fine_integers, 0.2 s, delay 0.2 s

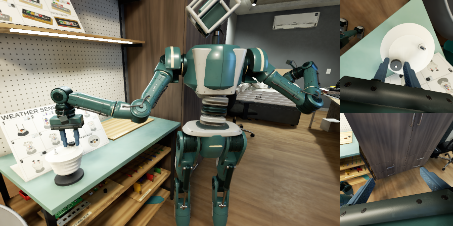R 265 -490 342, 70 48 -53, 66 -72 22, 110. L -192 648 152, 0 0 -100, -17 99 0, 35. Base. Camera -868 270 504, 95 -5 -31, -5 -100 1
26484,-48956,34168,-23701,-10923,-14266,11000,-19224,64839,15244,-2686,31273,6,3512,0,0,0

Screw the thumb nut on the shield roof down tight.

26497,-48936,34200,-23701,-10927,-14263,11000,-19210,64822,15253,-15508,27303,27,3453,-1,2,0
